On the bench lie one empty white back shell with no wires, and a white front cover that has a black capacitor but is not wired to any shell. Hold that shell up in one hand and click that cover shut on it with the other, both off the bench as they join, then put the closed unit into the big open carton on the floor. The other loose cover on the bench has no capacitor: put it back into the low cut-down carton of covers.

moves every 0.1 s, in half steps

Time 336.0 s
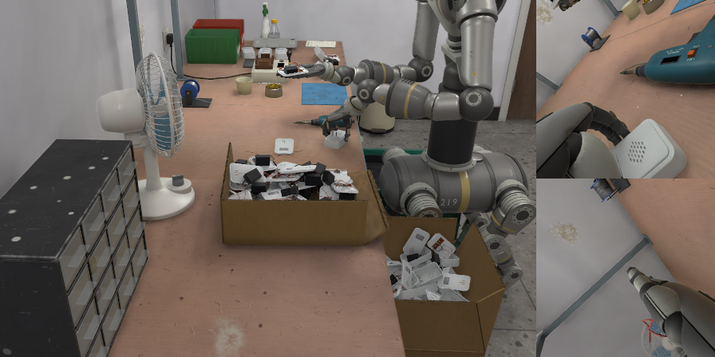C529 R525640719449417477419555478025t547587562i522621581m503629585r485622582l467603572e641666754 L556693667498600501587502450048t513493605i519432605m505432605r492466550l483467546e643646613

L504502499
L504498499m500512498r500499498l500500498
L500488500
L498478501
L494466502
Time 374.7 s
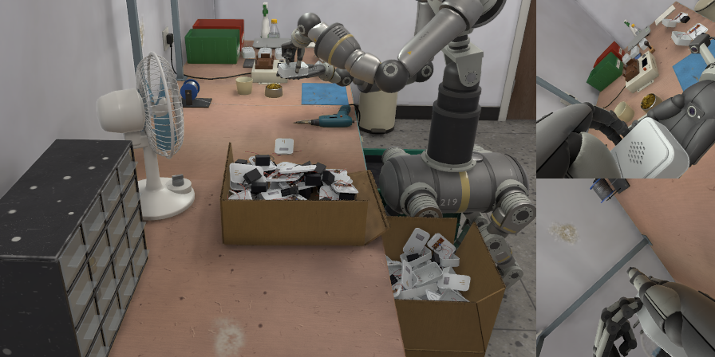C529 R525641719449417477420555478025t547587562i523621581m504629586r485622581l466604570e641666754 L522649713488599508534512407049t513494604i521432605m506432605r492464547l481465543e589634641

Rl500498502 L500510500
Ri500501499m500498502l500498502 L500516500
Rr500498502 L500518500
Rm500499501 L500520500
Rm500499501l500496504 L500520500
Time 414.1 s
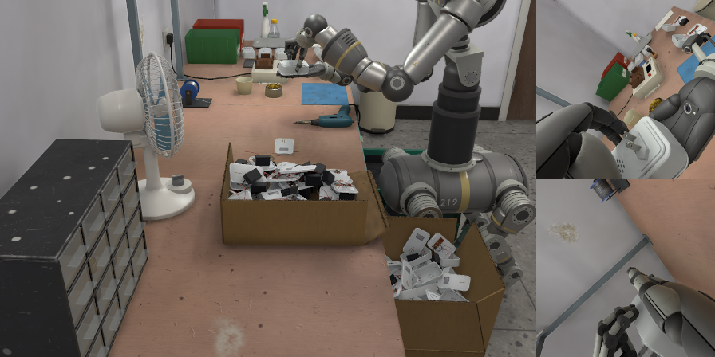C529 R525640719449417478420555478024t547587562i523620581m503629586r485622582l467602574e641666754 L523647713475596513527520406050t513494604i520431605m506431606r491464547l482465542e596644647

Rl500502496 L499502503
L499502503499500498500
Rl499502496
Rl499501496 L498500501
hold
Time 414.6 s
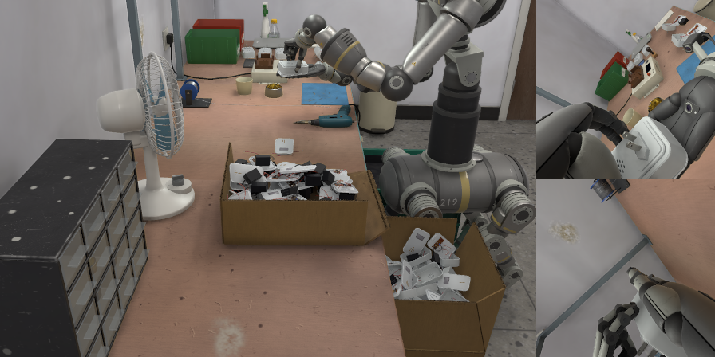C529 R525640719449417477419555478024t547587562i523620581m503629586r485622582l467604571e641666754 L522647713476596513527519406050t513494604i520431605m506431606r491464547l482465542e595644648

hold
Rl500499502
Rl500499502
Rl500499503
Rl500499501 L500500500497500499500t501486499i499506500
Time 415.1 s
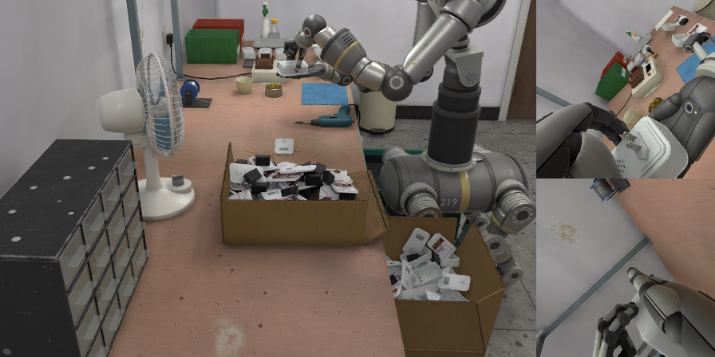C529 R525640719449417478420555478024t547587562i523620581m503629586r485622582l467603571e641666754 L522647713476596513527519406050t513494604i520431605m506431606r491464547l482465542e595644648

L500502500
Rl500500501 L498502501499500496500
Rl500500501 L498504501499500496500
Rl500500501 L499504503497500497500
L501504502496500495500
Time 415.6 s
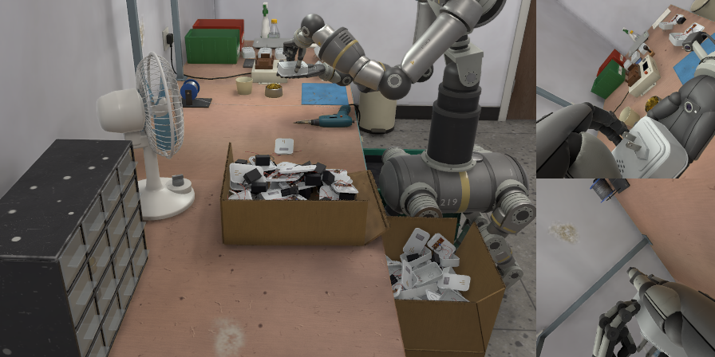C529 R525641719449417477420555478024t547587562i523620581m503629586r485622582l467604571e641666754 L522648713479597510528516405050t513494604i519431605m506431606r491464547l482465542e594643648

Rl500499501 L500504500496500495500
Rl500498502 L498504501497500497500
L498504501497500497500
Rl500499500 L500504500
Rl500500499
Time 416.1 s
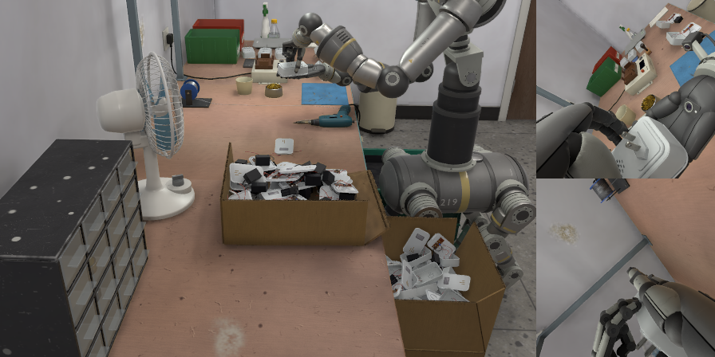C529 R525641719449417477420555478025t547587562i523620581m503629585r485622582l466603571e641666754 L522648713482598508528513405050t513494604i519431605m505431606r491464547l482465542e593642649

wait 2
Rl500499501 L500504500t500485499i500507500m499508498
Rl500499502 Lt500484499
L502506499498500501500m500508498
Rm501500501
L502508499
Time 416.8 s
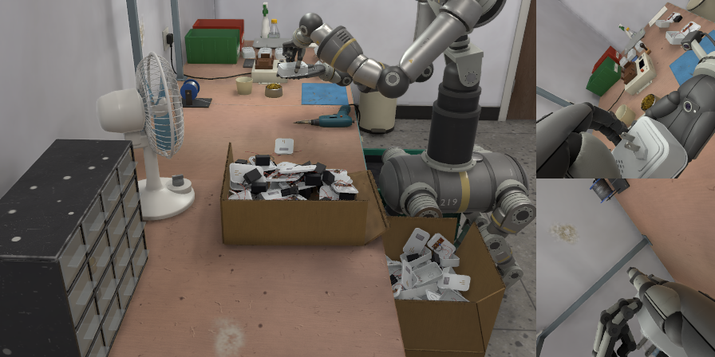C529 R525641719449417477420555478025t547587562i523620581m504630585r485622581l466604571e641666754 L522649713482598507528512405050t513493604i520431605m505432605r491464547l482465542e593642649

Rr501499501 L499508498501500502500
Rm500498502l500498502 L499508498
Rm500497503
Rm500498502 L502508499498502501500
Rm500500499r500499501l501498503
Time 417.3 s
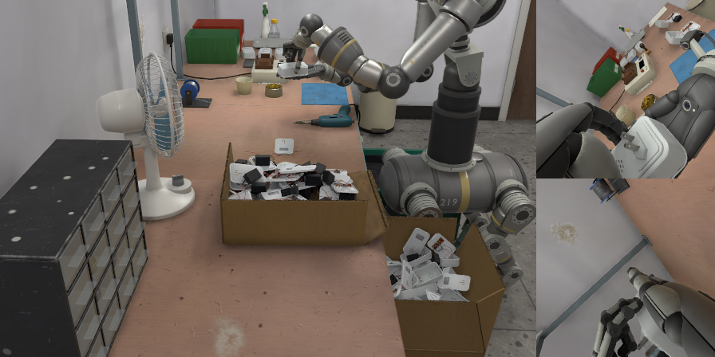C529 R525641719449417477420555478025t547587562i523620581m504629586r485622581l466604571e641666754 L522649713481598508527513405050t513493604i520431605m505432605r491464547l482465542e593642649

Rm500499500
Rm500499500r500498502
Rm500499501
Rl500497503
Ri499500500m499499501
Rm499499502
hold
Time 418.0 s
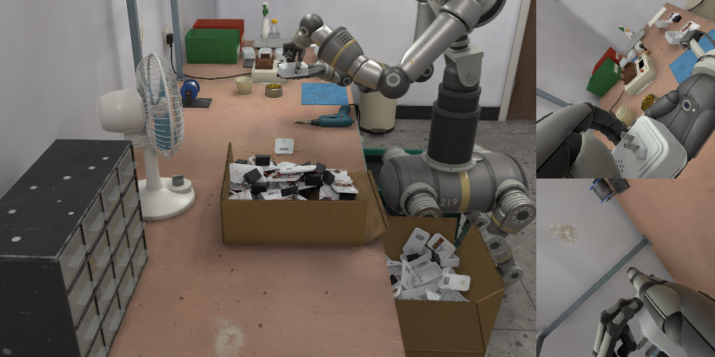C529 R525641719449417477420555478025t547587562i522621581m503629585r485622582l466603571e641666754 L522649713481598508527513405050t513493604i520431605m505431605r491464547l482465542e593642649

L499506498
Rr500498502 L501504497
L501502497
Rr500498502 L501502497
Rm501500500r500499502 L501502497
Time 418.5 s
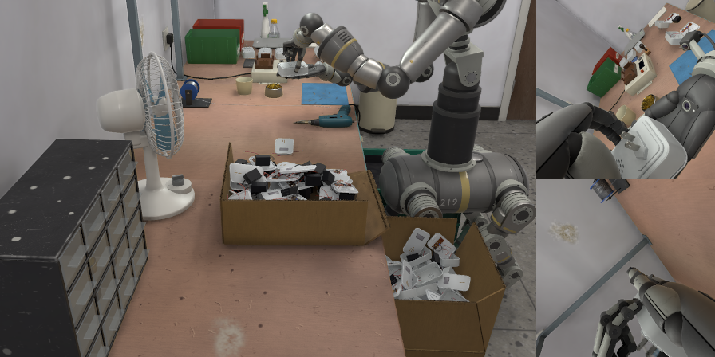C529 R525641719449417477420555478024t547587562i522621581m503628586r485621582l466603572e641666754 L522648713481598508527513405049t513493604i520431606m505431605r491464547l482465542e593642649

L501500497
Rr501499501
L499502498
hold
Rr501500500
Rl501499501
hold
Rr500501499
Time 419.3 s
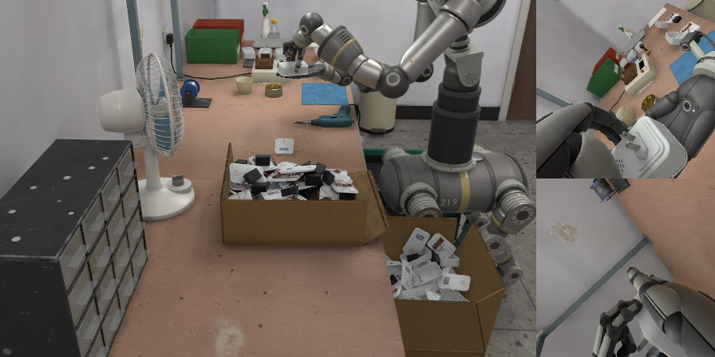C529 R525641719449417478420555478024t547587562i522621581m504628586r486621583l466603572e641666754 L522648713481598508527513405049t513493604i520431606m505431605r491464547l482465542e593642648

hold
Lt501487499i500507499m500507499
Lt501489499i500506499m500506499
Lt501491500i500505500
Lt500492500i500504500m500505499l500500501
Lt500493500r500500501
L500502500i500504500
Lt500493500m500505500r500501502l501501501
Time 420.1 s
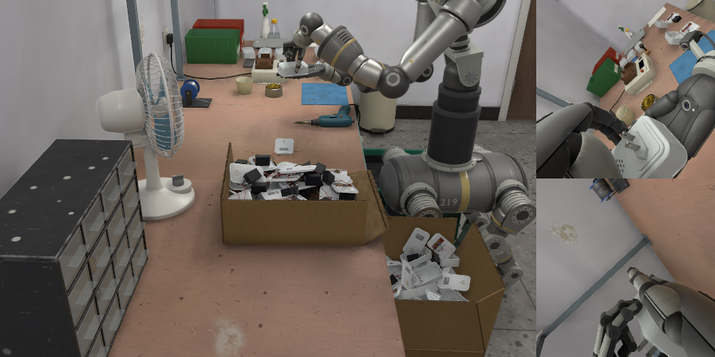C529 R525641719449417478420555478024t547587562i522621581m504629586r486622582l466603571e641666754 L522648713481598508527513405051t513494604i520430605m505430605r491464548l482465544e593642648

Lt500494500m500504500l501501501
Ll501501502
Rl501499502 Li500504500m500505499r500500501
Lr500500501
hold
Rl501499501
Lt500492500i500505500m500506499r500500501l500500501
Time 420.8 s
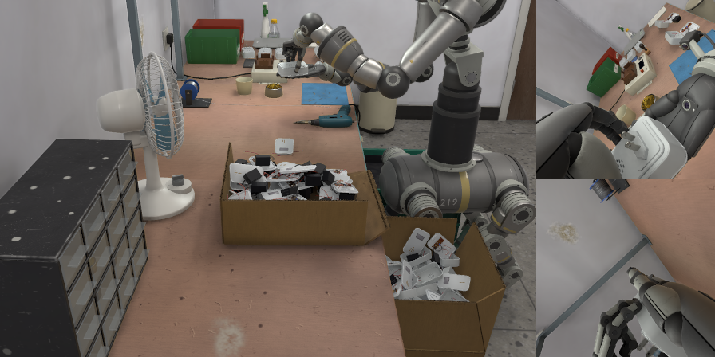C529 R525641719449417478420555478025t547587562i522621581m504629586r486622582l466603572e641666754 L522648713481598508527513405051t513494604i520430605m505430606r491465550l482466545e593642648

Rl501500500 L500508500t500483498i499509499m500510498
Rl501499501 L501512502t501473496i499514499m500514497r500500499l500500499
L503514501t502470495i499515498m499516496r500500498
Rr499499501 L503512501
Rm499499501l501498503 L500514500r500499498l500499498
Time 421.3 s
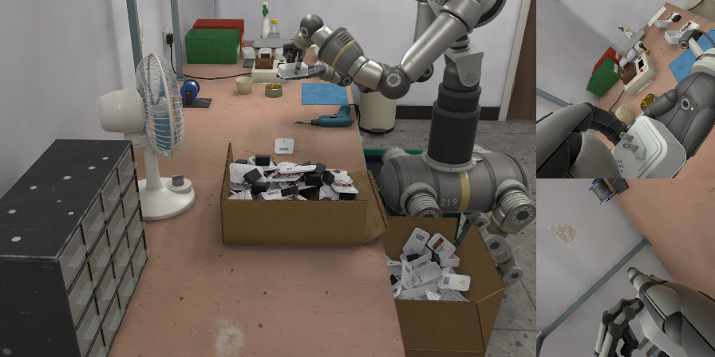C529 R525641719449417477420556478025t547587562i522621581m504629585r486623581l467604570e641666754 L522650713481598508527513405048t512492604i520431605m505432605r492465549l482466545e594642648

L501514502
L503514501
Ri500499501r499498503l500497503 L503516501
Rm499498502l500497504
Rm499498503r500497503l500497503 L503516501
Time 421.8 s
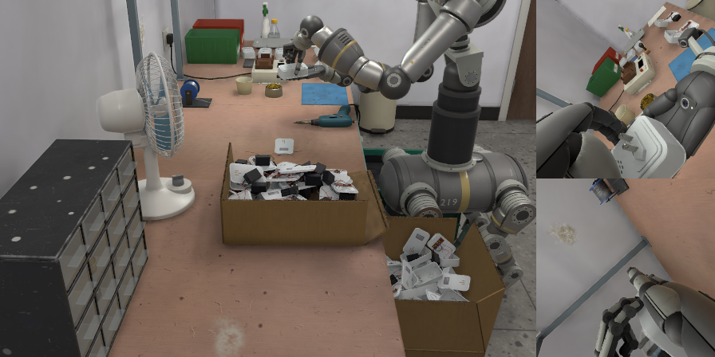C529 R525642719449417477420556479025t547587562i522621581m504630584r485623580l466605570e642666754 L522650713480598508527513405050t512493605i519431605m505432605r492464548l482465543e594643649

Rm499497503r500497504 L503518501
Ri500499501l501496504
Rm500498502r500498502l501496504
Rm500497503r500496504l501497503
Rr500497502l501496503
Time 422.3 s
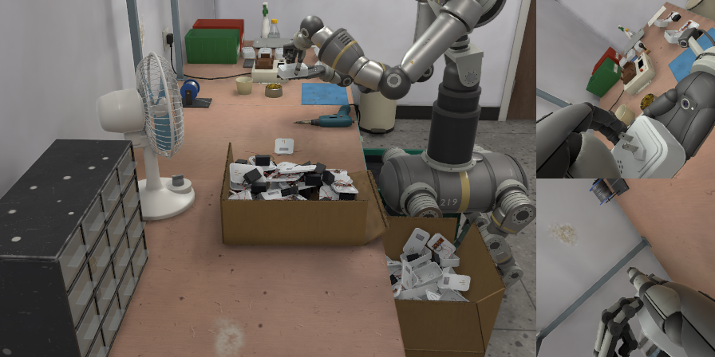C529 R525642719449418476420556479024t547587562i522620582m504629585r485622582l467603572e642666754 L522650713480598508527513405050t512494605i519431605m505431605r492464548l482465543e594643649

Rr500495505l500497502
Ri500501500r499498501l500497502
Rr499499500l500498501 L502520499t503465492i499517498m500517496r500499499
Rr499499499l500498500 L502526499t503463491i499518497m500518495
Rl500499499 L503532501
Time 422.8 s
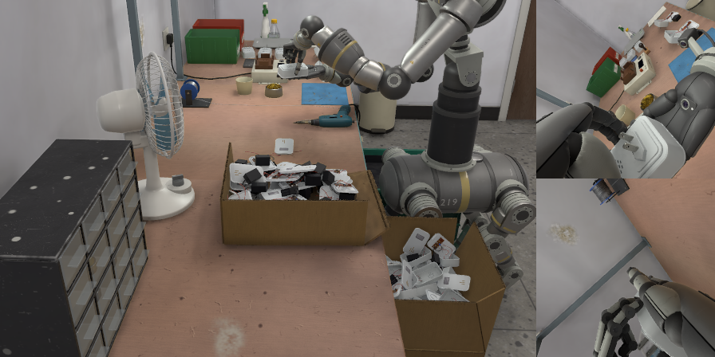C529 R525642719449418476420556479025t547587562i523621581m504629585r485622582l466604571e642666754 L522651713480598508527513405050t512494604i519431605m505431605r492464547l482465543e594643649

Rm499498503r500496502l500499499 L503532501
Rm500498503r500497501l500498501 L504532501
Ri500499501r500496504l500497503 L504532501
Rm500495506 L505532503
Ri499499500m500494507r500495506l501496505 L505534503497500497500
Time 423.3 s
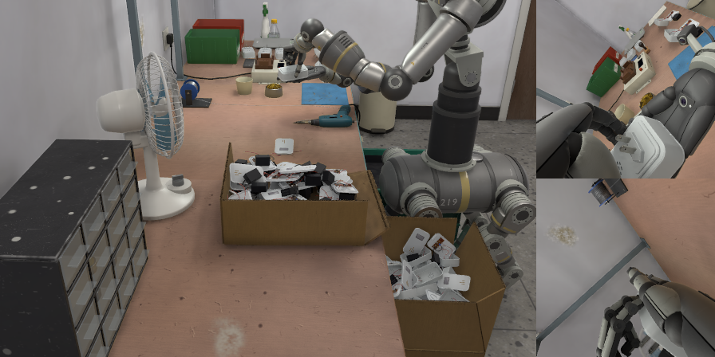C529 R525643719448418476420557479027t547587562i523622580m503632582r485624577l466605567e642666754 L522652713479597509527514405050t512494604i519432605m504432605r492463547l482465543e595644649

Ri499499501m500494508r500495507l501496506 L507534502
Ri499498502m500493508r500494508 L507534502
Rm500492510l501495507 L507536502
Ri499498502m500491510r500492509l501494507 L507536502
Ri499498502 L504536501
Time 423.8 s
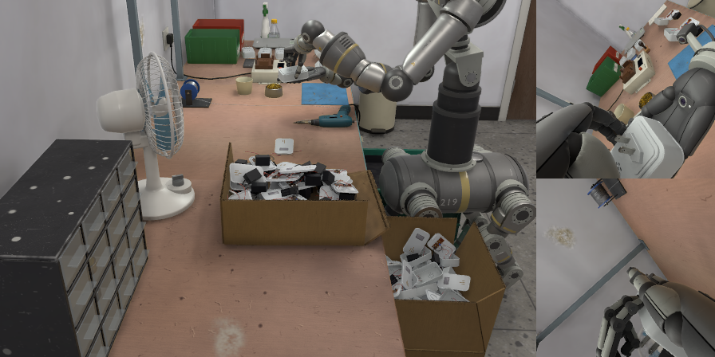C529 R525644720447419476421557480026t547587562i523620581m503631583r485624579l466605568e642666755 L523653714479597509528514405050t511494604i519432605m504432604r492463547l482465543e596644649

Ri499498502r500492509
Ri499498502m500492509r500493508l501494507
Rm500491509r500492509l501493507
Rr500494507l501493508
Rm500491509r500493508 L506536500t505459489i499519497m500519495
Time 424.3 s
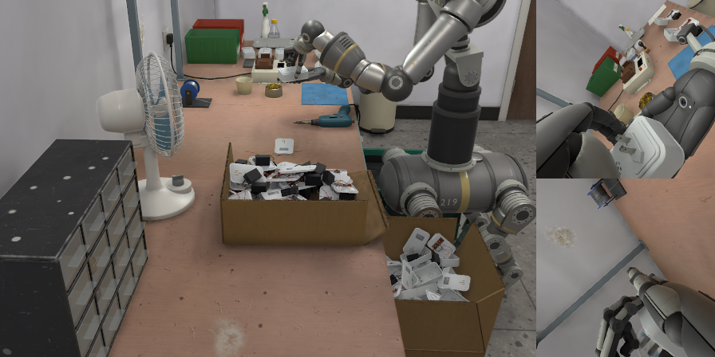C529 R525644720447419476421558480024t547587562i523619583m504630584r485623580l466604570e642666755 L523654714479597509527514405050t511494604i519432605m504432604r492463547l482465543e596644649

Ri498499501r500493508l500494507 L506540500t505458489
Rr500492508 L504542501
Rm500491509l500493507 L504542501
Rl501493508 L506542500
Ri498500501m500491510r500492509l501492508 L506544500
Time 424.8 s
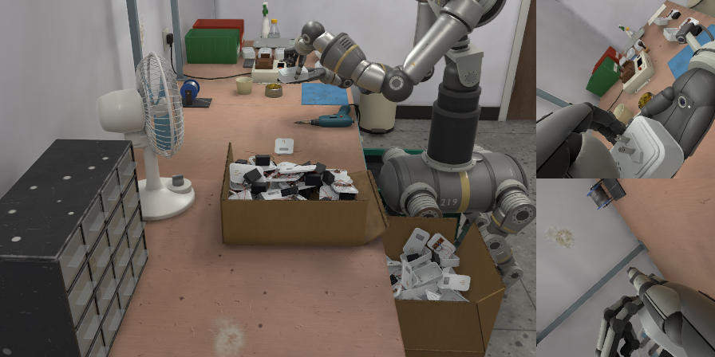C529 R525645720447419475421558480024t547587562i523619583m503630585r485623581l466604570e642666755 L523654714479597509527515405050t511494604i518432604m504432604r492463547l482465543e596645649

L506544500
Ri498500500 L507546502
Ri498501499m501492509r500493508l501492508
Rl501492509 L506544500
Rm501491509r501492508l501491509
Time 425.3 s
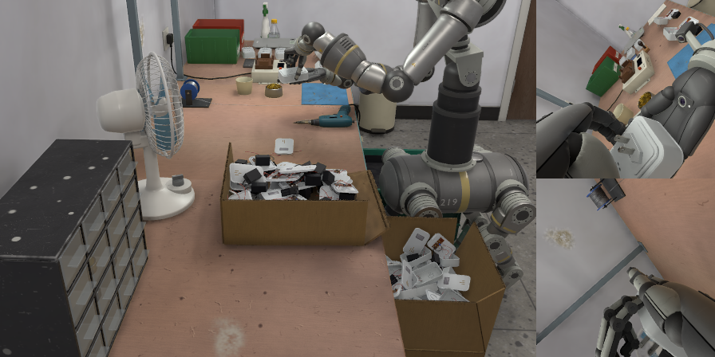C529 R525645720446419475421558481025t547587562i522621581m504630585r485623581l466604570e642666755 L523655714479597509527515405050t510494604i518432604m504432604r492463547l482465543e596645649

Rm501490510
Ri499501499m501491509r501491509
Rr500491508l501491509 L500504500500500500500t505461491i500518498m501518496
Ri499501498m500491509r500491509 L501514497497500497500t505464492i500516498m501516496
Ri499500500m500491508r500492507l501491508 L503536497496502493500t504466494i500515499m501515497
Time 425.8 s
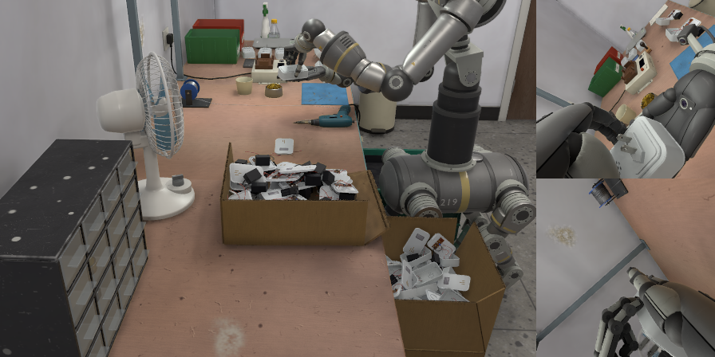C529 R525644719447419475421557480024t547587562i522621580m504628587r485621583l467603572e642666755 L523653714479597509528515405050t511494604i519432605m505432604r492463547l482465543e596644648

Ri501499501m500492507r500492507 L503536497t504468494i500514498m500515497
Rm500492506r500493507l500492508 L501522497t504469495i500514499m500514498
Rr500492507 L499514496t503470495i500513499
Rm500494505 L499510496497500497500
Rr500494506 L496508495t503471496
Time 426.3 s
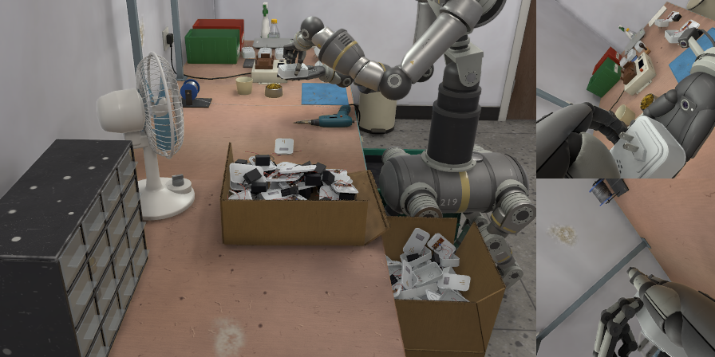C529 R525642719448418476420556479023t547587562i523620582m504626588r485619585l467601574e642666754 L522651713480598508527514405050t511494604i520431605m505431605r492463547l482465543e594643648

Rm499495505r500494506l500494505 L496506495t503472496
Rm499496505r500494505 L497506497
Rr500496504 L497508497
Rm500497503r500498502l501495504 L499508496
Rm500497503 L499508496
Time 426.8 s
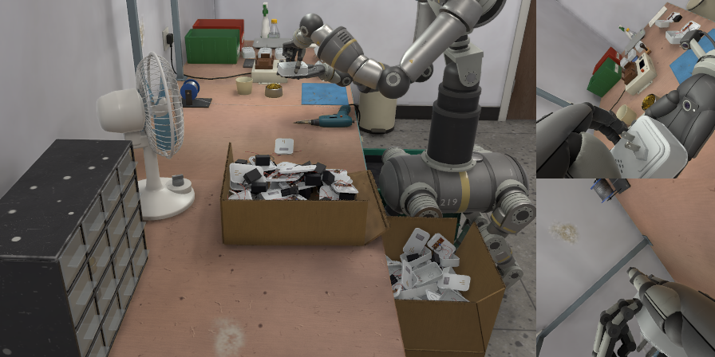C529 R525641719449417477419555479023t547587562i523620582m503625589r485619585l466601574e641666754 L522649713480598508527513405050t513494604i520431605m505431605r492463547l482465543e593642648

Rl501496504
Rm500498502r501499501l501497504
Rm501499501l501497503
Rr501499501
Rm500500501r500499501l501496504
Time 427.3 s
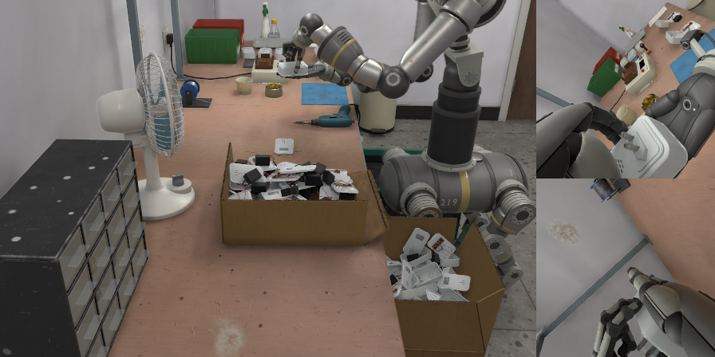C529 R525641719449417477419555478024t547587562i523620582m504627588r485620584l467602573e641666754 L522649713480598508527513405050t513494604i520431605m505431605r492463547l482465543e593642648

Rm500500501r500499501l501497504
Rm500499501r500499501 L500510500t500476497i499511499m500512498
Rm500496504r500499501l501496504 L500504500t500480498i499510499m500511498
Rm500499500l501493506 L502498499t500483499i500508500m500509499
Rm500501498r500501499l500497502 L501494497t500484499
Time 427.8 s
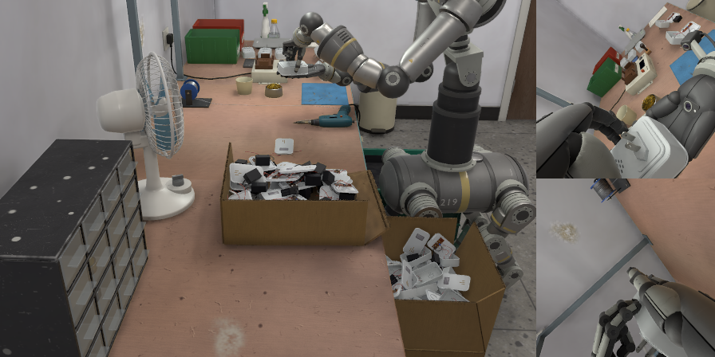C529 R525640719449417477419555478023t547587562i523620582m503625590r485620584l467600575e641666754 L522648713481598508527513405051t512494604i520430605m505431605r492463547l482465543e593641648

Rm500502496r500502498 L499494498t500485499i500507500m500508499
Rm501503496l501499501 L500492500t500486499
Rm501503495 L500490500t500487499i499507499
Rl501499501 L500492500m500508498
Rm500503496l500502498 Lt500487500i499506500m500507499
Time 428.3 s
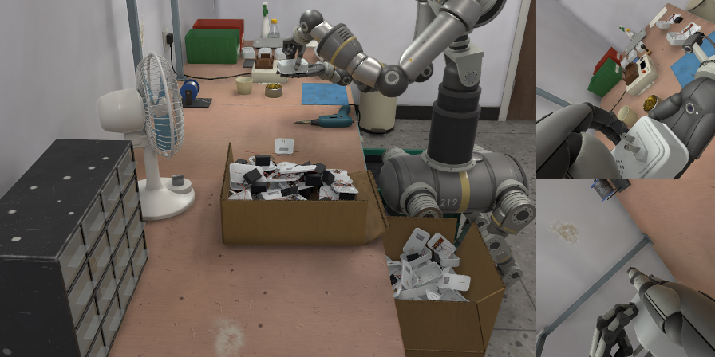C529 R525640719449417478419555478023t547587562i523620582m504626589r485622582l467600575e641666754 L522646713481598507527512405051t512495604i520431605m506431605r492463547l482465543e592641648

Rm499499500l499503497 Li500505500
Rm499502497 Lt501487500
hold
Rm500504495l500501499
hold
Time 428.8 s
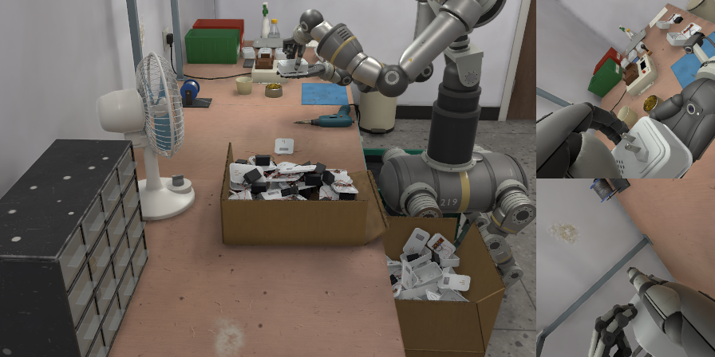C529 R525640719449417478419555478023t547587562i523620582m503626589r485622582l467603572e641666754 L522646713481598507527513405051t512495605i520431605m506431606r492463547l482465543e592641648

hold
hold
L502494499
L502488499
L498478501
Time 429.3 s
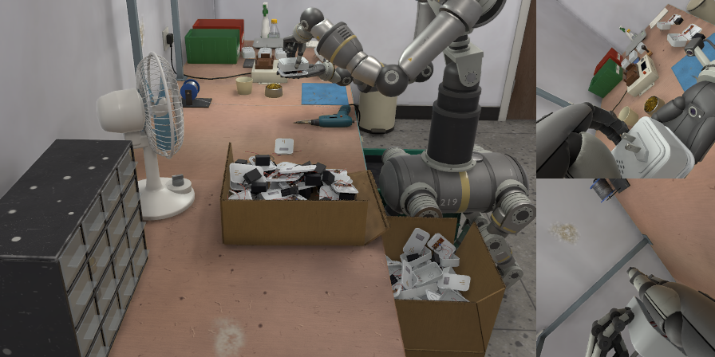C529 R525640719449417478420555478023t547587562i523620582m503626589r485622582l467603571e641666754 L522644712481598507527512405051t512495605i520431605m506431606r492463547l482465543e592640648

L496472501
L490466507
L482464516
L476464522
L472466526e468466519
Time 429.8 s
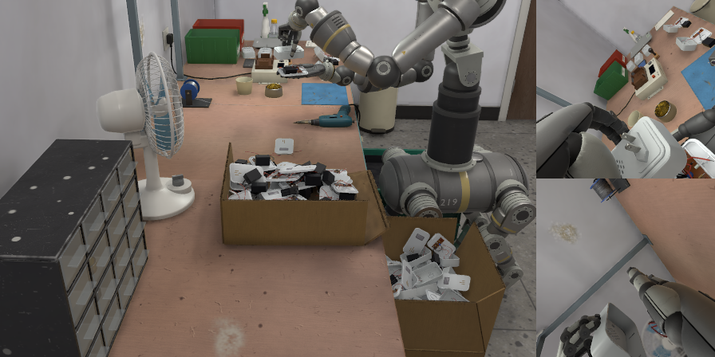C529 R525640719449417478420555478023t547587562i523620582m503626589r485622582l467603571e641666754 L518634716481598507527513405051t512495605i520431605m506431606r492463547l482465543e586635651

L477474520e473466509
L485484511e483476499
L494492506e491488499
hold
hold
Lt502488500m499507499
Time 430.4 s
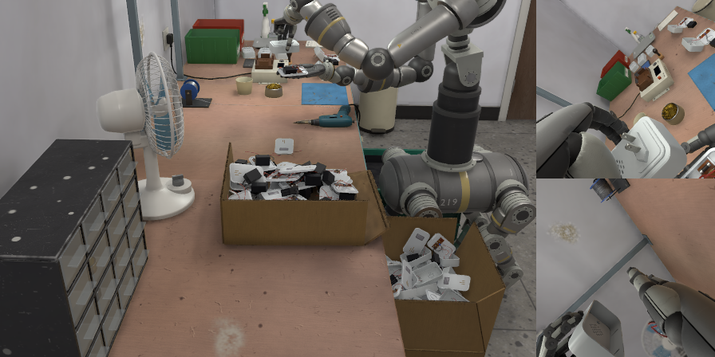C529 R525640719449417478420555478023t547587562i523620582m503626589r485622582l467603571e641666754 L515631719481598507527512405051t512495605i520431605m506431606r492463547l482465543e581629652

hold
L505506496m499506499
L510512491501498502500
L518520484499496504500t500489500i499504500r500501500
L526526481499494504500
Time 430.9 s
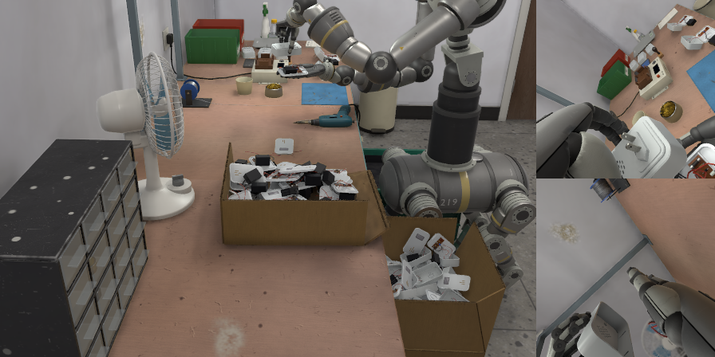C529 R525640719449417478420555478023t547587562i523620582m503626589r485622582l467603571e641666754 L517634717479598507529513405052t513495605i520431605m505431606r492464547l482465543e584632650

L527530481499494504500
L526530481499496504500
L519530486
L510528493501498502500
L503526497t499489500i500505500r500500501
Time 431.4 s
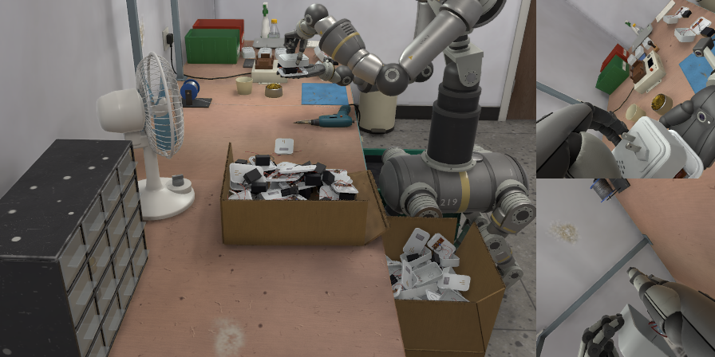C529 R525640719449417478420555478023t547587562i523620582m503626589r485622582l467603571e641666754 L523642713476597506532514406052t513495605i519430606m505431606r492464547l482465543e592639644

L500522500
L499518503
L499512503
hold
hold
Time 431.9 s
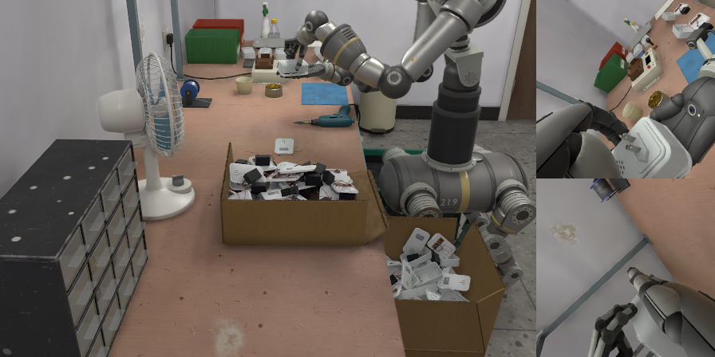C529 R525640719449417478420555478023t547587562i523620582m503626589r485622582l467603571e641666754 L523646713476597506532514406052t512495605i520431606m505431606r492464548l482465543e593640644

hold
L500502500499500498500
hold
L500502500499502498500
L500504500
hold
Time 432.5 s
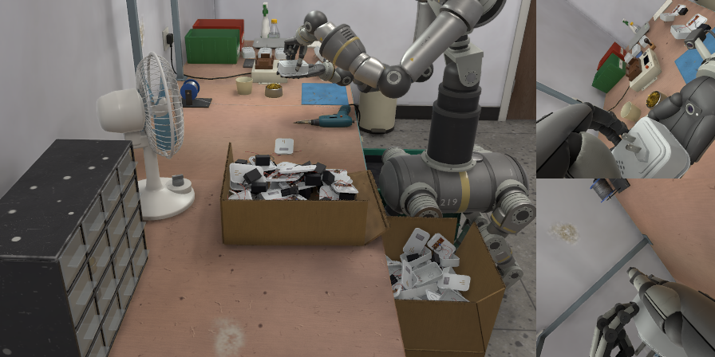C529 R525640719449417478420555478023t547587562i523620582m503626589r485622582l467603571e641666754 L523647713477597506531513406052t512495605i520431606m505431606r492464548l482465543e593640645

L500504500499502498500
hold
hold
hold
L500500500
L500502500
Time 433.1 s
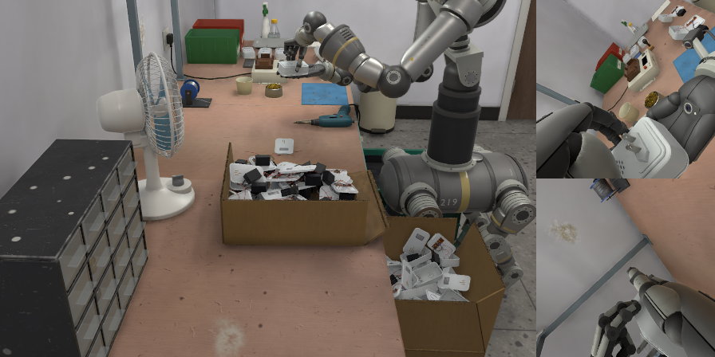C529 R525640719449417478420555478023t547587562i523620582m503626589r485622582l467603571e641666754 L523647713478597506530512406052t512495605i520431606m505431606r492464548l482465543e593640645

Rm500499500 L500504500
Rm500503496 L500504500
hold
Rm500504494
Rm500503495
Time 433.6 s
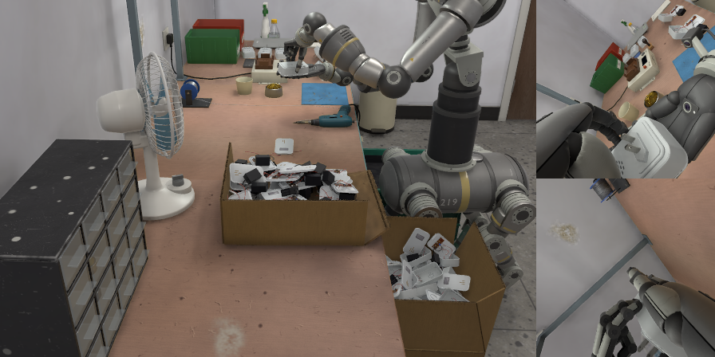C529 R525640719449417478420555478024t547587562i523620582m503627588r485622582l467603571e641666754 L523648713478597506531512406052t512495605i520431606m505431606r492464548l482465543e593640645

Rm501503495
hold
Rm500500499
Lt499486499m500507498l501500501
Rm500499501 L501506502t500478497i500509499m500511497
